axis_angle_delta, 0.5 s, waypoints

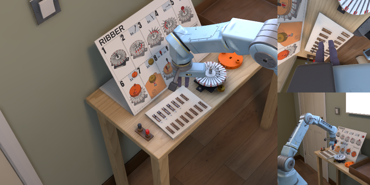R 613 129 848, 1 0 -100, -79 -62 -1, 12. Camera 4 796 1887, 51 -40 -77, -69 -72 -8

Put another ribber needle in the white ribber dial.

position: -0.6 4.1 -3.4; rotation: -0.01 0.00 1.00 46.3
